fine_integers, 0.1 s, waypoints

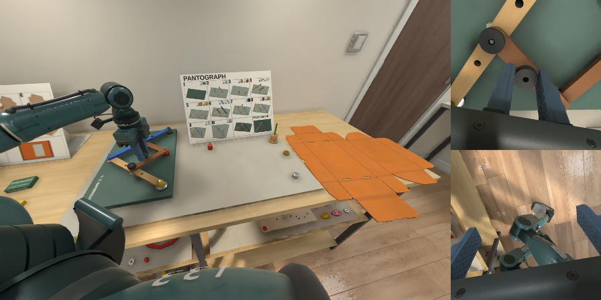R 248 -431 112, 0 0 -100, -84 -55 0, 110. L 365 464 80, 0 0 -100, 93 36 0, 25. Base. Camera 108 34 427, 72 31 -63, 40 -92 0
24759,-43078,11176,-27609,14924,9,11000,36520,46439,8038,-17711,-25934,34,2476,0,0,0

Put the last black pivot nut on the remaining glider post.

24743,-43069,11215,-27616,14925,3,11000,34481,53915,8767,-11211,-29274,-24,1529,-1,8,-2
